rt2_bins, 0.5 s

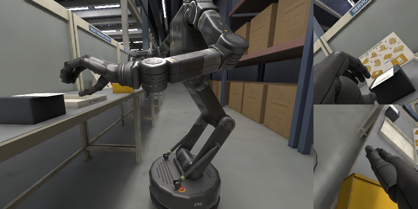R 360 -308 942, 0 0 -100, 28 96 0, 30, tips 56 104 74, 27 143 97, 4 153 102, -18 145 98, -39 121 88. L 498 497 920, 79 -22 -57, -55 15 -82, 29, tips 15 -25 124, 21 -69 125, 4 -69 126, -12 -69 122, -28 -72 109. Base. Camera 342 930 938, -15 -97 -18, -99 16 -2

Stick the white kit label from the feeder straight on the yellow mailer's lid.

0 128 128 128 128 128 128 176 128 128 128 128 128 128 128 128 128 128 128 128 128 128 128 176 107 111 128 128 128 178 128 128 128 128 128 128 128 128 128 128 128 128 128 128 128 128 128 128
